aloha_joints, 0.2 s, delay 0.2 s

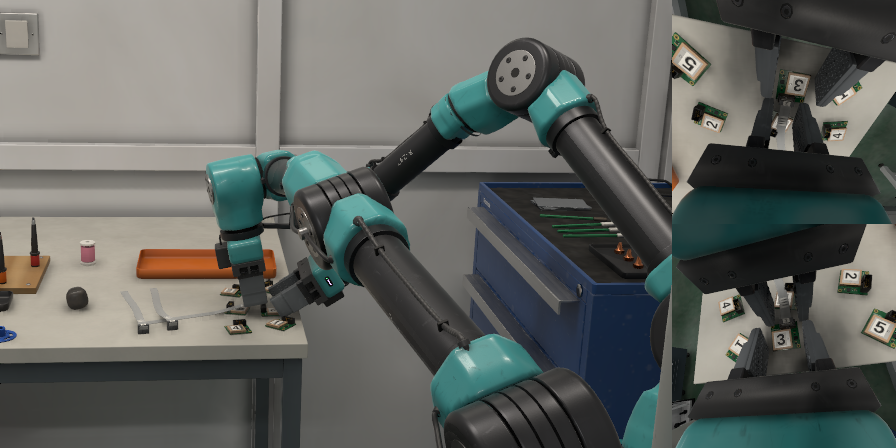R joints 6 47 88 72 29 58, 731 -172 23, 55 64 -54, 75 -66 -1, 44. L joints -28 81 29 -7 82 -100, 764 -143 31, -13 -14 -98, -76 65 1, 27. Camera -439 1004 606, 64 -72 -26, -74 -67 3
[-0.489, 1.412, 0.512, -0.120, 1.432, -1.739, 0.29, 0.103, 0.824, 1.538, 1.252, 0.512, 1.020, 0.47]

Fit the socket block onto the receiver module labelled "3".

[-0.491, 1.406, 0.496, -0.119, 1.454, -1.739, 0.29, 0.107, 0.795, 1.558, 1.238, 0.517, 1.033, 0.47]
